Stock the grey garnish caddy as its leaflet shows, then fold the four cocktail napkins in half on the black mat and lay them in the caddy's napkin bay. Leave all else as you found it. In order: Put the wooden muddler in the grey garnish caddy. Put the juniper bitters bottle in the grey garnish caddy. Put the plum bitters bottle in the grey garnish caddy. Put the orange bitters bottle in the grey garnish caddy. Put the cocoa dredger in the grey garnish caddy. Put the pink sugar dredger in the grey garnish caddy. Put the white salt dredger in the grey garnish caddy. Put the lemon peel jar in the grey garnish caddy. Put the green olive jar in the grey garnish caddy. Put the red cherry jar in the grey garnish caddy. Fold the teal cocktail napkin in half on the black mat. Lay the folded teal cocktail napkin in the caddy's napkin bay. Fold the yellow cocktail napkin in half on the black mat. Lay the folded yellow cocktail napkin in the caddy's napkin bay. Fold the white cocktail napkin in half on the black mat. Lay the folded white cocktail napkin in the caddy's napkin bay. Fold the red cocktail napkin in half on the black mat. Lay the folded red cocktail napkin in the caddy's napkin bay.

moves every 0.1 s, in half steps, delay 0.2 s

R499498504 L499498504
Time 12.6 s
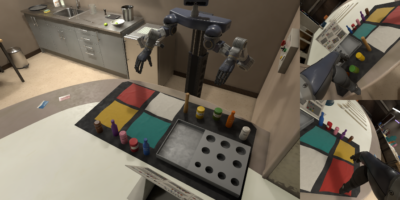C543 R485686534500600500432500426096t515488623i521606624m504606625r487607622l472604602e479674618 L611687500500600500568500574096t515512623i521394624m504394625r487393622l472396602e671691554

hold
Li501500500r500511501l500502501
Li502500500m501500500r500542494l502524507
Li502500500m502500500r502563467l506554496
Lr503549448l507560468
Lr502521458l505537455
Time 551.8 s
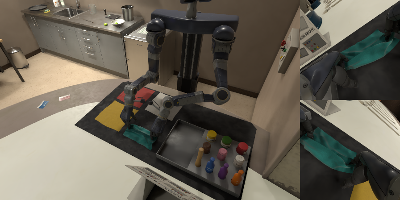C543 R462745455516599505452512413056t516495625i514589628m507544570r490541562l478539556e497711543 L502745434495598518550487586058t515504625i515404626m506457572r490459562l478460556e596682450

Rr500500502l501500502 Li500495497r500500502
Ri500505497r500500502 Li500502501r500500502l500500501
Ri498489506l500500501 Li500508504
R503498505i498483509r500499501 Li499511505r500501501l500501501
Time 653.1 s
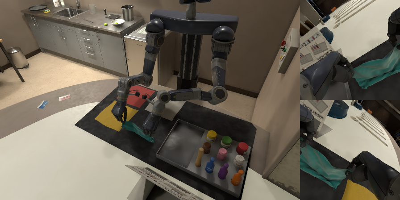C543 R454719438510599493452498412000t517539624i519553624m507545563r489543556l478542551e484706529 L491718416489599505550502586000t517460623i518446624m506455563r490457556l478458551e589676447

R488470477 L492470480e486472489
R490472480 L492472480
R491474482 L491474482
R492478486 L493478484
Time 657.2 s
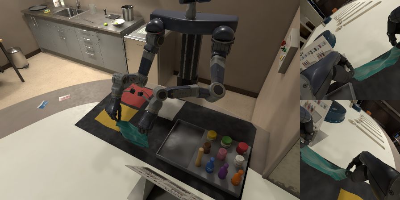C543 R449707430509599492452498412000t517539624i519553624m507545563r489543556l478542551e477700519 L487707409488599504550502586000t517459623i518446624m506455563r490457556l478458551e584669444

R516520525 L515520527
R516520525 L516520525
R516518525 L516520525
R516520525 L516520525
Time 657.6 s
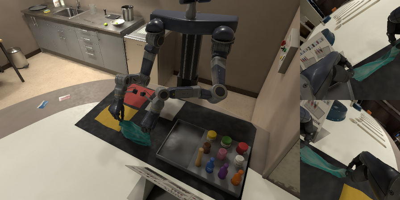C543 R452712436510599492452498412000t517539624i519553624m507545563r489543556l478542551e482704525 L491712414489599505550502586000t517459623i518446624m506455563r490457556l478458551e589673445

R516522525 L516522525
R514522525 L516522525
R514522525 L514522525
R514522523 L514522523
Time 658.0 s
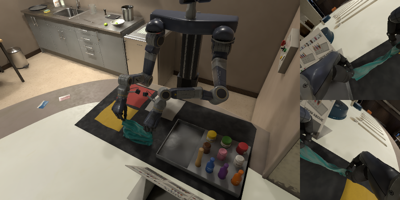C543 R455717440510599492452498412000t517539624i519553624m507545563r489543556l478542551e486707530 L493716419489599505550502586000t517459623i518446624m506455563r490457556l478458551e591676446

R514522523 L514522523
R514522525 L514524525
R514524525 L514524523
R514524523 L514524523e515512509
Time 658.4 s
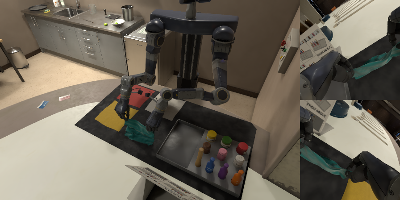C543 R458722445510599492452498412000t517539624i519553624m507545563r489543556l478542551e491709535 L496722424489599505550502586000t517459623i518446624m506455563r490457556l478458551e594681449

R514524523 L514524523e513512508
R514524523 L514524523e512514510
R512524521 L514524521
R512524521 L512524521
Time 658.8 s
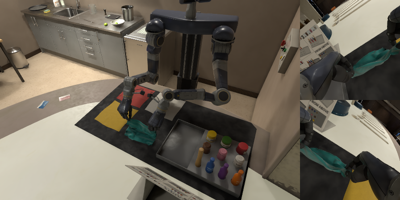C543 R460727450510599492452498412000t517539624i519553624m507545563r489543556l478542551e497710541 L499727429489599505550502586000t517459623i518446624m506455563r490457556l478458551e597684451

R512526521 L512526521
R512526521 L512526521
R512526521 L512526523
R512526521 L512526523
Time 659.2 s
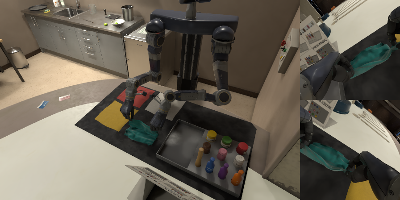C543 R463733454510599492452498412000t517539624i519553624m507545563r489543556l478542551e502711546 L501733433489599505550502586000t517459623i518446624m506455563r490457556l478458551e600688454

R512526523 L512526521
R512524523 L512524521
R512522523 L512522523e510510510
R512520521 L512520521
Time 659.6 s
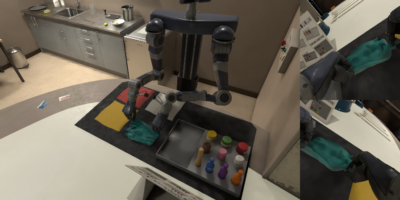C543 R465739459510599492452498412000t517539624i519553624m507545563r489543556l478542551e508711551 L504739437489599505550502586000t517459623i518446624m506455563r490457556l478458551e602691458

R511516518 L511516518
R509510516 L509512516
R508508514 L508508514
R504506509 L506504509
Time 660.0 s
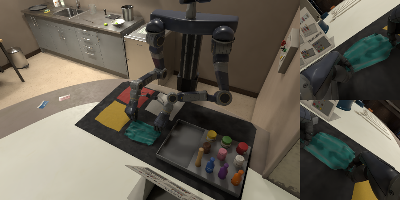C543 R468743463510599492452498412000t517539624i519553624m507545563r489543556l478542551e513710555 L506743441489599505550502586000t517459623i518446624m506455563r490457556l478458551e605694461

R503502505 L503502505
hold
L502500502
hold
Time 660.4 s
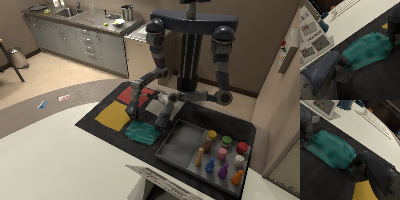C543 R469745465510599492452498412000t517539624i519553624m507545563r489543556l478542551e515710557 L507745443489599505550502586000t517459623i518446624m506455563r490457556l478458551e606695462

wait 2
R502500502502500500500
R500500502507500497500 L500500500505500497500
R500502500509500496500 L500502500511500494500
R500504498511500494500 L498504500513500494500
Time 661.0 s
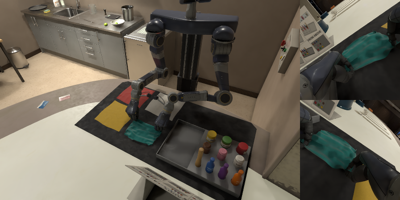C543 R469745465510599493452499412000t517539624i519553624m507545563r489543556l478542551e515710557 L507745443489599505550501586000t517459623i518446624m506455563r490457556l478458551e606695462

R500504498512500492500 L498504498511500494500
R500504500511500494500 L500502500511500494500
R500504500511500494500 L502500500511500494500
R500504500
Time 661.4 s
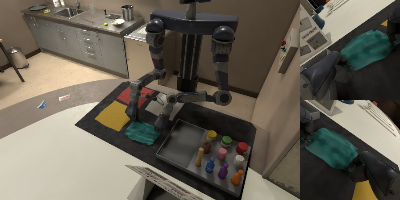C543 R469746464516599502452509413000t517539624i519553624m507545563r489543556l478542551e509711552 L507746443494599514550491586000t517460623i518446624m506455563r490457556l478458551e603693460

R500504500
R502504502
hold
L500500500
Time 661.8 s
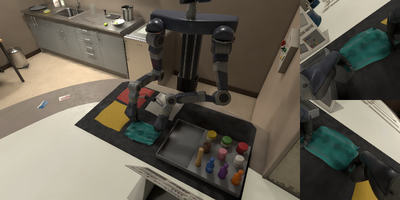C543 R469746464518598506453514413000t517539624i519553624m507545563r489543556l478542551e507711551 L507746443496598518550486586000t517460623i518446624m506455563r490457556l478458551e602692459

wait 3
Rt499509497i499492497m500500501r500500501l500500501 Lt500492498i500507498m500500501r500500501l500501501
Rt498484504i496518504m500499505r500499504l501498504 Lt498518504i496482504m500501505r501502503l500501503
Rt498457502i496545502m500498508r501498509l501498506 Lt499544502i497456502m500501506r500502506l501502504
Rt500455500i498550500m500499506l501498506 Lt500547500i498456500m500501506r500501505l501502507
Rt500466495i499555493 Lt500535496i499452493m500500503
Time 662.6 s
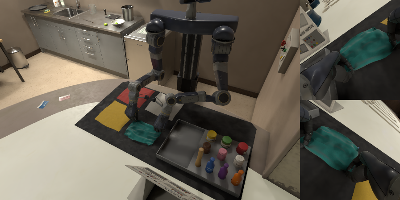C543 R469746464518598506453514413000t515537625i517554625m507545564r490542558l478541552e507711551 L507746443496598518550486586000t516462624i517443626m506456564r490458557l478459552e602692459

Ri501546487m500500502r500500502l500499502 Li500465489m500500506r500500502l500501504
Rt500493498i501531487m500500504l500500502 Li500476490r500500502
Ri501526487l500500501 Lm500500503r500500502
Ri500512493 Li500505503r500500502
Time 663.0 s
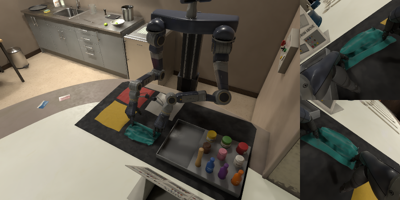C543 R469745465517598505453512413072t515489623i516608623m507543571r490541565l479539559e508711551 L507746443496598518550487586076t515511623i515385620m506456573r490459563l478461559e602692459

Ri500503498 Li500512506r500500502
Ri499498501 Li500514506
Ri499493504 Li500512505
Ri499490506 Li500510504
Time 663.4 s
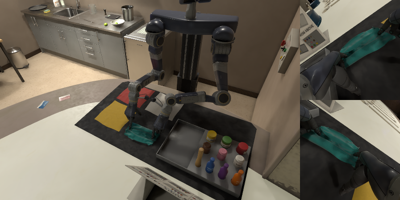C543 R469747464517598505453513413081t515487623i516624614m507544574r490541566l479539559e508711551 L507746443496598518550487586076t515513623i515387621m506456574r490460565l478461560e602692459

R502502502i499488506 L502504502i500508503
Ri499486507 L503506505i500508503
R503506505i500486506
Ri500487505 L503504507
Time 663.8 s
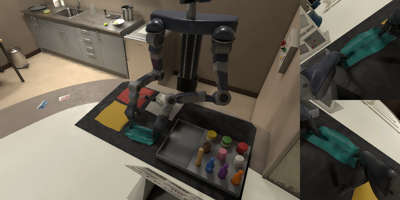C543 R468746464517598505453512413077t515487623i515616619m507544574r490541566l479539559e508711551 L507745442495598517550487586073t515513623i515394623m506456574r490459566l478461560e602692459

Ri500485505
R505506507i500484506 Li499507502
R505506507i500484505
R505506507i500484505
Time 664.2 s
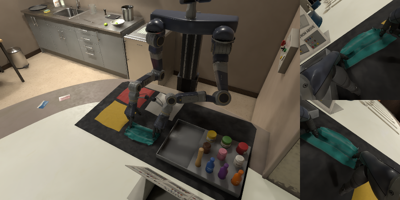C543 R468746464516599504452511413075t515487623i515611621m507544574r490541566l479539559e508711551 L507745442495598517550488586072t515513623i515394624m506456574r490459566l478461560e602692459

R505506507i500485504 L503504505
R505506505i500488503 L503502505
R505506505 Li500505501
L501504504
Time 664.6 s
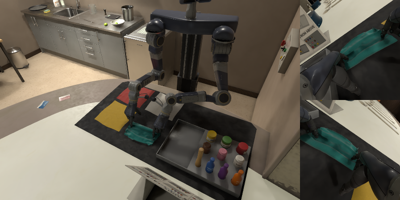C543 R468745464516599504452511413072t515487623i515605624m507544574r490541566l479539559e508711551 L507745443495598517550488586072t515513623i515395624m506456574r490459566l478461560e602692459

Ri500489503 Li500503501
Ri500488503
Li500502501
Ri501489502
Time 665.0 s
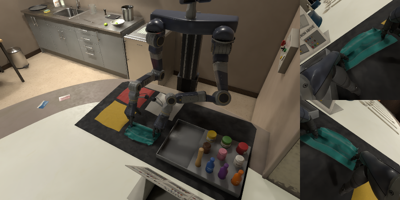C543 R468745464517599504452512413071t515488623i515603624m507544574r490541566l479539559e508711551 L507745443495598517550487586071t515513623i515397624m506456574r490459566l478461560e602692459

Ri501490502 Li501501500
hold
Li501500500
hold
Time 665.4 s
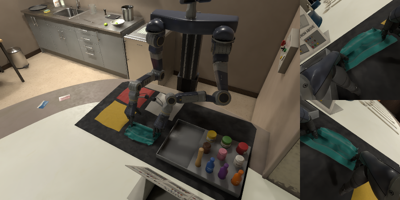C543 R468745464517599504452512413069t515488623i515599625m507544574r490541566l479539559e508711551 L507745443495598517550487586071t515513623i515397624m506456574r490459566l478461560e602692459

hold
Li501502500
hold
Li501503501
Li500505501
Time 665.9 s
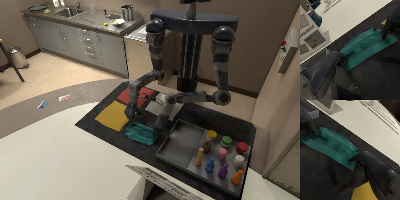C543 R468745464516599504452512413069t515488623i515599625m507544574r490541566l479539559e508711551 L507745443495598517550487586072t515513623i515396624m506456574r490459566l478461560e602692459

Li500506502
Li500507502
Ri501493502 Li501508502
Li501509502
hold
Li500508502
R505508505i501494501 Li500508502
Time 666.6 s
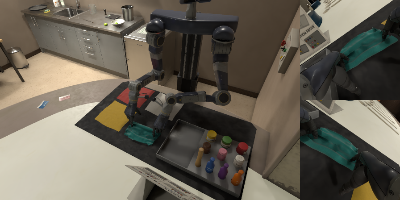C543 R468745464516599504452512413068t515488623i515598626m507544574r490541566l479539559e508711551 L507745443495598517550487586069t515513623i516401625m506456574r490459566l478461560e602692459

Ri501495501
Ri501496501
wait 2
Ri500496500
Ri500497500
Li500505501
hold
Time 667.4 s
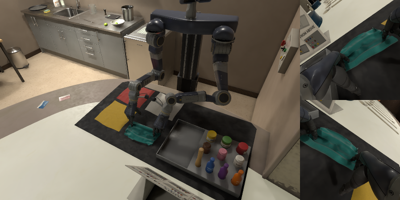C543 R468745464517599504452512413069t515488623i515599625m507544574r490541566l479539559e508711551 L507745443495598517550488586068t515513623i516403626m506456574r490459566l478461560e602692459

Ri501495501
Ri501494502
hold
Ri501493502 Li500504501
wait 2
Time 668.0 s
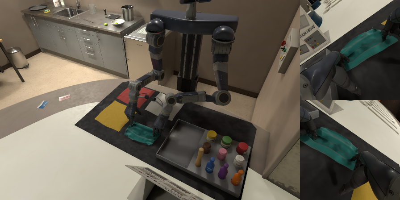C543 R468745464517599504452512413069t515488623i515599626m507544574r490541566l479539559e508711551 L507745443495598517550488586068t515513623i516403626m506456574r490459566l478461560e602692459

hold
Li499503500
hold
Li499502500
Ri500494501
Ri500495501 Li500503501
hold
Li500504501
R504508503 L502504500
R502506500 L500504498
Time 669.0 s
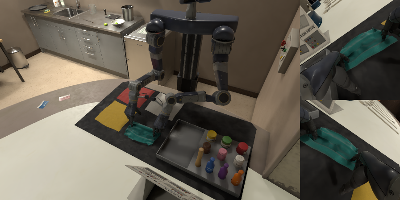C543 R468745464517599504452512413069t515488623i515599625m507544574r490541566l479539559e508711551 L507745443495598517550487586068t515513623i515402626m506456574r490459566l478461560e602692459

R500506498 L499504496i500503500
R499506496 L497504493
R497506493 L496504491i500501500
R496506489 L494502487i500499500
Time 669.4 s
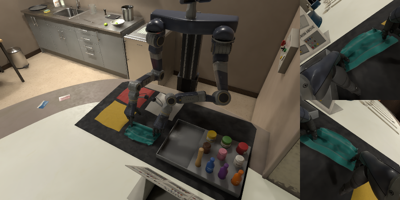C543 R468745463517598504452512413067t515488623i515596626m507544574r490541566l479539559e507711550 L506745442495598517550487586067t515513623i515405626m506456574r490459566l478461560e602692459

R494506487i501501500 L491504484
R494506487i501504499 L489504484i500497500
R493504484i501506499 L491504482
R493504484i500507498 L491504482i500496499
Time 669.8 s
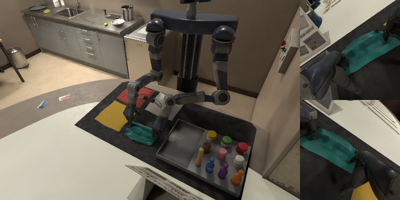C543 R467745461517598505452512413064t515488623i516590627m507544574r490541566l479539559e504711548 L505745439495598518550487586065t515513623i515408627m506456574r490459566l478461560e600691457

R491502484i500507498 L491502482i500495499
R491502484i499506499 L491502482i500494499
R492502486 L491502484i500494499
R492502486 L493502484
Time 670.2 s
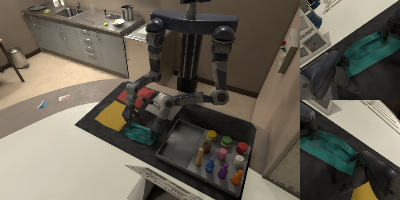C543 R465745458517598506453513413067t515488623i516595626m507544574r490541566l479539559e501711545 L503745435496598518550487586066t515513623i516406626m506456574r490459566l478461560e597689456

R492502486 L493502484i500496499
R494504489 L492502486i500496499
R496504489i500505498 L494502491
R496502491i500507498 L495502493
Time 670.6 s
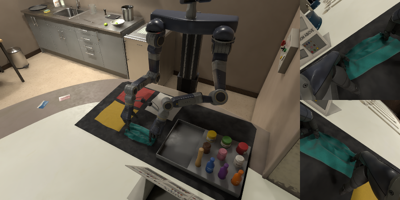C543 R463745455517598506453513413066t515488623i515594627m507544574r490541566l479539559e499711543 L501745432496598518550487586068t515513623i516403626m506456574r490459566l478461560e595688455

Ri500509498 L497502493
R499502496
L500502498
Ri500503499
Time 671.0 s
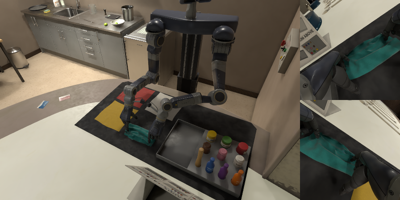C543 R462745453517598506453513413068t515488623i515597626m507544574r490541566l479539559e497711541 L500745430496598518550487585068t515513623i516402626m506456574r490459566l478461560e594687454

R500502500 Li499497499
hold
Ri500502500 Li499498499
Ri500501500
hold
Ri500501500 Li500499500
Ri500500501 Li499500500
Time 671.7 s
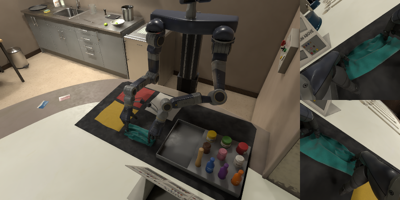C543 R462745453517598506453513413068t515488623i516597626m507544574r490541566l479539559e497711541 L499745430496598518550487585069t515512623i515401625m506456574r490459566l478461560e594687454

hold
Li500501500
Ri500502499
Ri500504498 Li500502500
Ri500506498 Li500502501
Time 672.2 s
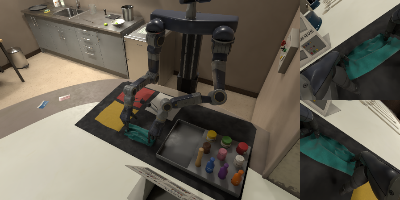C543 R462745453517598505453513413067t515488623i516595627m507544574r490541566l479539559e497711541 L499745430496598518550487585069t515512623i515402625m506456574r490459566l478461560e594687454

Ri499509497 Li500502501
Ri499511496 Li500503501
Ri499513495
Ri500513495
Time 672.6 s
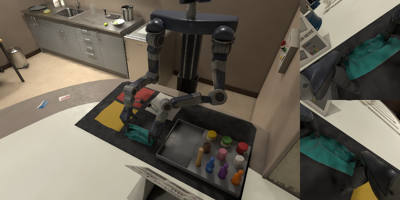C543 R462745453517598505453513413067t515488623i515596627m507544574r490541566l479539559e497711541 L499745430496598518550487586068t515512623i516403626m506456574r490459566l478461560e594687454

Ri500513495
hold
Ri500510496
Ri500509496 Li499502500
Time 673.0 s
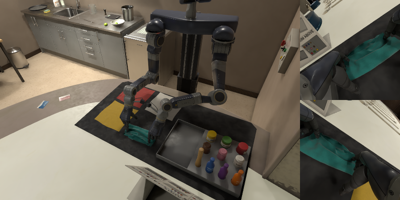C543 R462745453517598506453513413071t515488623i515603625m507544574r490541566l479539559e497711541 L499745430496598518550487586068t515512623i516403626m506456574r490459566l478461560e594687454

hold
Ri500505498
Ri500504498
Ri500502499 Li499503501
